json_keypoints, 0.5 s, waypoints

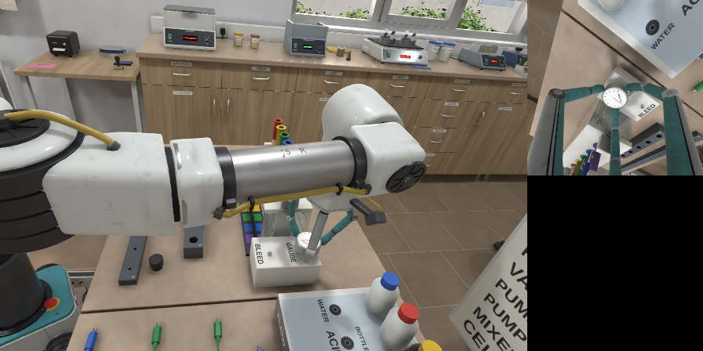R 572 -584 92, 10 18 -98, -92 39 -3, 50, tips 0 -31 199, 29 15 200, -27 16 200. Base. Camera 213 -850 526, 54 64 -55, 80 -59 10
{"arm": {"points": [559.5, -606.2, 209.0, 604.1, -597.9, 92.6, 539.9, -570.7, 90.8], "thumb": [0.0, -30.6, 199.4], "index": [28.6, 15.0, 199.8], "middle": [-26.6, 15.6, 199.7]}, "base": [0.0, 0.0, 0.000]}

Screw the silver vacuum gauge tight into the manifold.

{"arm": {"points": [560.6, -607.6, 207.9, 600.3, -565.7, 97.2, 544.9, -604.0, 84.1], "thumb": [0.0, -31.9, 199.5], "index": [26.2, 15.5, 199.3], "middle": [-25.8, 15.0, 199.2]}, "base": [0.0, 0.0, 0.001]}
